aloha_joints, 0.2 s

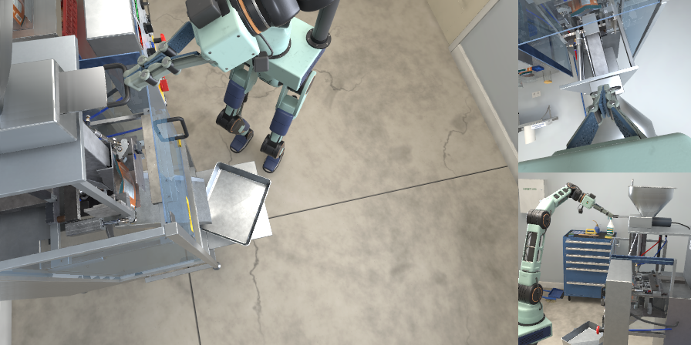R joints -27 12 5 62 -59 84 70, 589 58 550, 64 -59 -48, 68 73 1, 0. Torso joints 391. Camera 755 344 964, -31 -13 -94, -53 85 6
[-0.467, 0.218, 0.089, 1.088, -1.031, 1.465, 1.214, 0.00, 0.391]

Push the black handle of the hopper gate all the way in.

[-0.429, 0.239, 0.073, 1.060, -1.012, 1.426, 1.182, 0.00, 0.391]
